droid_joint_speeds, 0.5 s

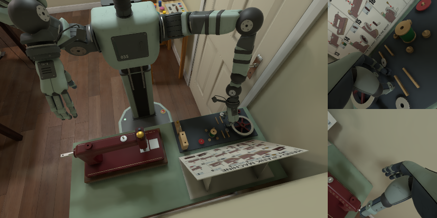R joints 161 38 65 111 78 -24 -21, 437 -184 478, 0 0 -100, 100 0 0, 81, tips 13 -10 103, 18 89 104, 3 90 105, -11 90 102. L joints 125 45 -15 107 -9 13 -45, 412 425 36, -16 -1 -99, -98 -6 16, 14, tips 13 -21 104, 13 -58 105, 5 -37 62, -8 -34 55. Torso joints 782. Base. Camera 750 -7 849, -52 13 -85, 24 97 0

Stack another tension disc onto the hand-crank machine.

[0.00, 0.00, 0.00, 0.00, 0.00, 0.00, 0.00, 0.00, 0.000, 0.000, 0.000, 0.000, 0.000, 0.000, 0.000, 0.000, 0.000, 0.000, 0.000, 0.000, -0.06, 0.01, 0.03, -0.02, -0.01, 0.01, 0.00, 0.83, 0.000, 0.000, 0.000, 0.000, 0.000, 0.000, 0.000, 0.000, 0.000, 0.000, 0.000, 0.000, 0.000, 0.000, 0.000, 0.000]
